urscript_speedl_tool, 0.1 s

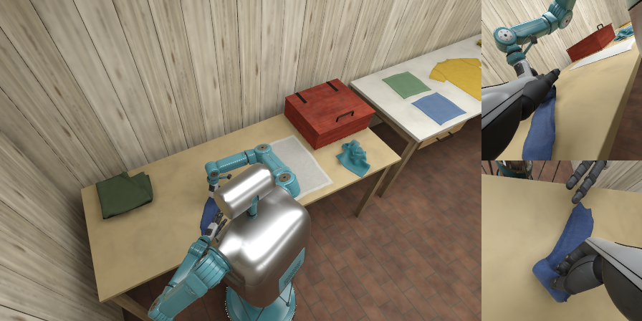R -177 1434 897, 22 87 44, -39 49 -78, 2, tips 16 36 126, 21 53 126, 8 53 126. L -162 1449 670, 32 88 35, -14 41 -90, 29, tips 56 -104 74, 27 -144 96, 4 -153 102. Base. Camera 2299, -3 78 62, 100 4 0

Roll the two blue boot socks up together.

speedl(in_tool([0.004, 0.030, -0.012, 0.57, -0.02, -0.07]), a=5) # right
rq_move(255) # right
set_thumb([0.000, 0.000, 0.000]) # right
set_index([0.000, 0.000, 0.000]) # right
set_middle([0.000, 0.000, 0.000]) # right
speedl(in_tool([0.000, 0.000, 0.000, 0.00, 0.00, 0.00]), a=5) # left
rq_move(177) # left
set_thumb([0.000, 0.000, 0.000]) # left
set_index([0.000, 0.000, 0.000]) # left
set_middle([0.000, 0.000, 0.000]) # left
set_base([0.000, 0.000, 0.00])
